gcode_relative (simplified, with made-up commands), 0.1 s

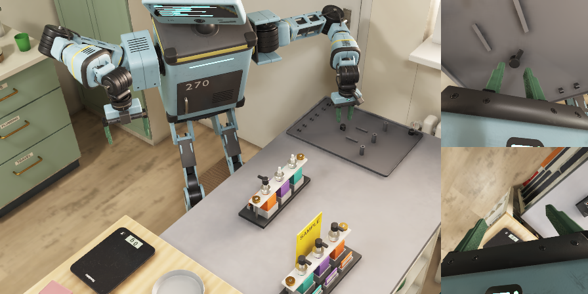R 403 -362 324, 0 0 -100, 0 100 0, 110. L 263 514 60, 0 0 -100, -11 -99 0, 36. Base. Camera 1808 -424 1362, -75 20 -63, 30 95 -6

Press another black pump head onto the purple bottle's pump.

T2 G91 G1 X-0.1 Y0.4 Z-0.5
